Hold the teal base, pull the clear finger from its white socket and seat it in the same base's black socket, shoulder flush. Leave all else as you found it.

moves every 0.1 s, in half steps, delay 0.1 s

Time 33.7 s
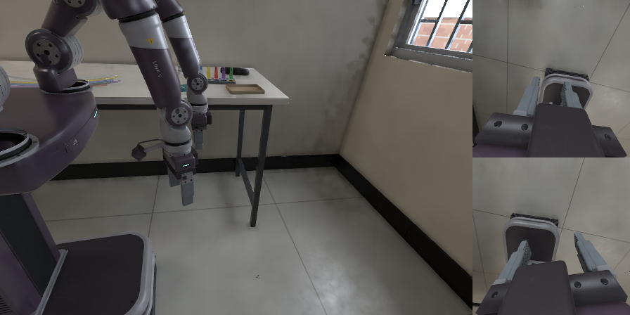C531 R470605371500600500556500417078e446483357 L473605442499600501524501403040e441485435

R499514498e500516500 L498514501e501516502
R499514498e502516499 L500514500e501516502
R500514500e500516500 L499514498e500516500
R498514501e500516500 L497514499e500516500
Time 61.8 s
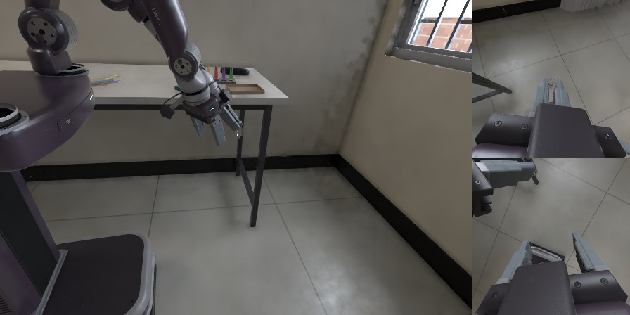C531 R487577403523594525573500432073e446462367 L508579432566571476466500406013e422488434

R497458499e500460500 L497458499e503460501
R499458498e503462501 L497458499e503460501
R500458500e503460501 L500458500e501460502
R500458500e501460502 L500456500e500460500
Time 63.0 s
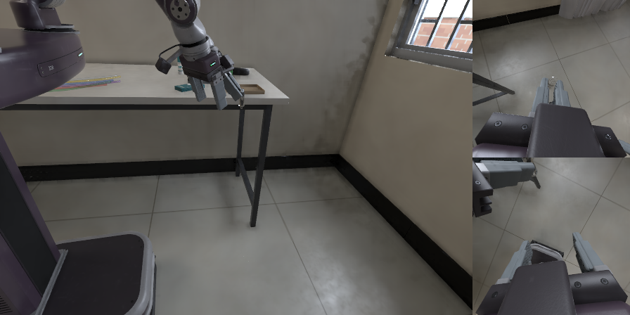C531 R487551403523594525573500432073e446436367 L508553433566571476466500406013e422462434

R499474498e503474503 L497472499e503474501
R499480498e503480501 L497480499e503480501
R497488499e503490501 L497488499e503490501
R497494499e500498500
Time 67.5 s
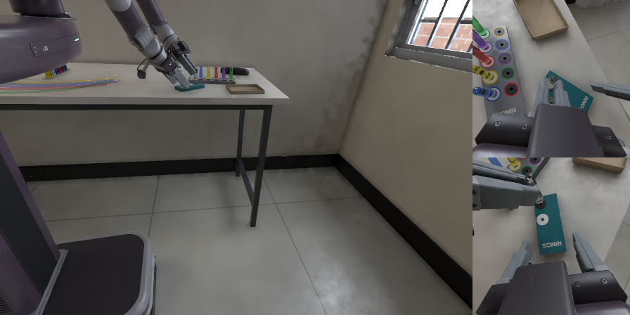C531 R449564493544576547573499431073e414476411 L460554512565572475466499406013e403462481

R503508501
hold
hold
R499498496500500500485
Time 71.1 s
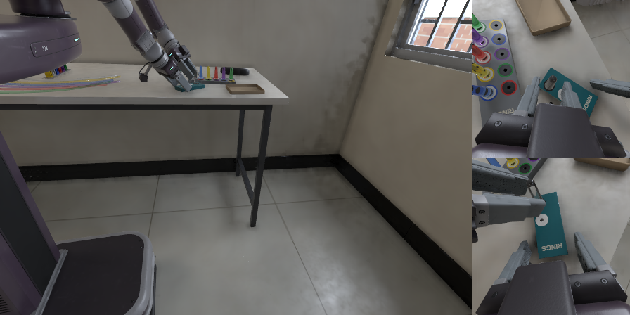C531 R450566494545576547573499431078e415481411 L460558512565572475466498406040e404465482

R499494496 L496494500
R499486496 L490484502
R497476493 L481470505
R496464489 L469456508
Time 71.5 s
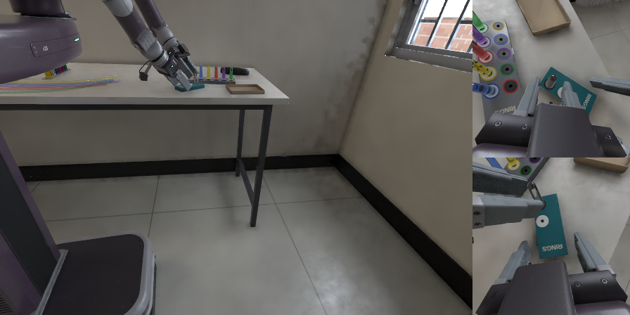C531 R450565494545576547573500431078e415480411 L458556513565572475466498406040e403464482

R494452485 L459444511
R498450479 L458440512
R504454477 L461442511500502500500
R508464477 L467452509
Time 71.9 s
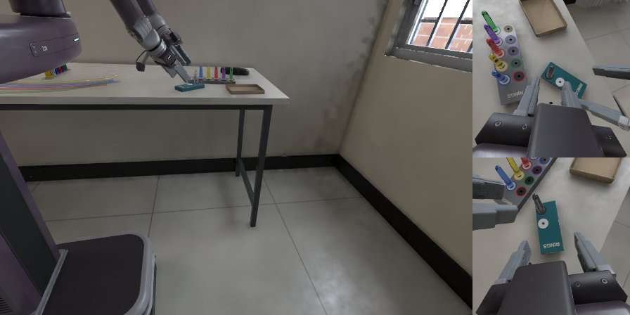C531 R449555491545576547573500432078e415469410 L450545516565572476467499406040e399453484

R507474480e503480497 L474464504e492446535
R502486489e502488495 L487480499e497470525
Re502496499 Le499492509
hold
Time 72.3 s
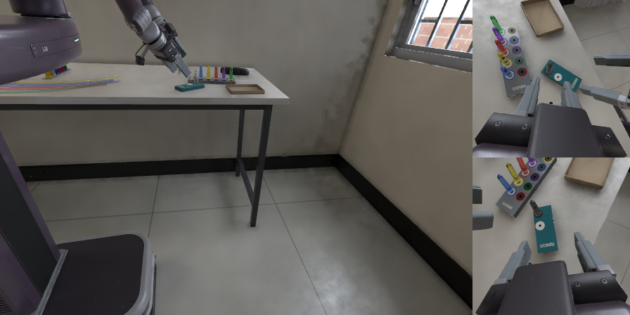C531 R451551489545576547573500431078e415462408 L446539517565572475466499406040e397443489

hold
hold
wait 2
R498498494
hold
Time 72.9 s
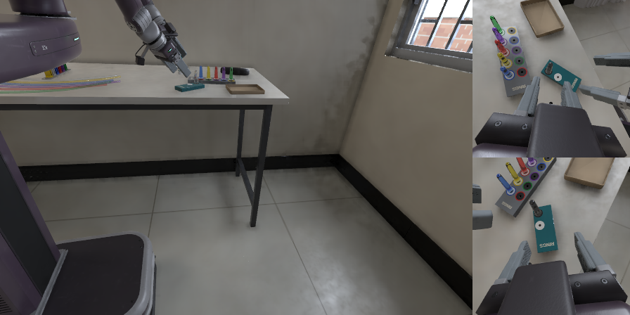C531 R451551489545576547573500431078e415462409 L446539517565572475466498406040e397442490

hold
hold
hold
hold
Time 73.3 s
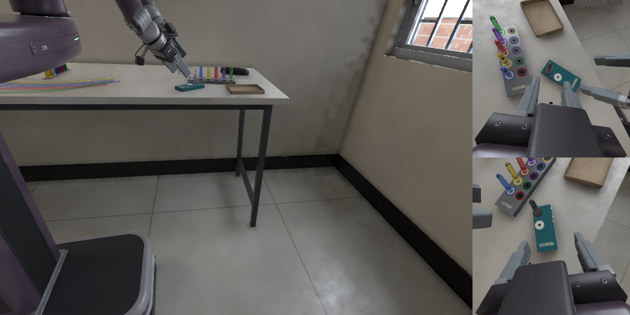C531 R451551488545576547573500431078e415461408 L446539517565572475466498406040e397442490

hold
hold
hold
hold
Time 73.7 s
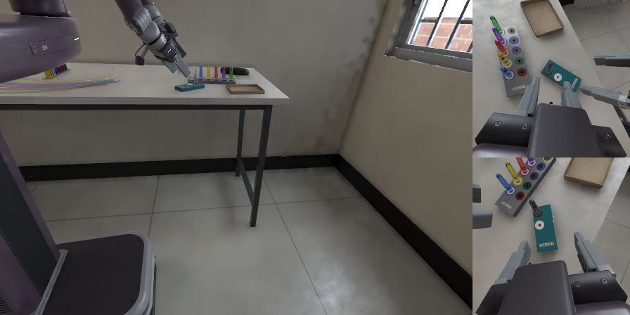C531 R451551488545576547573500431078e415461409 L446539517565572475466498406040e397442490

done
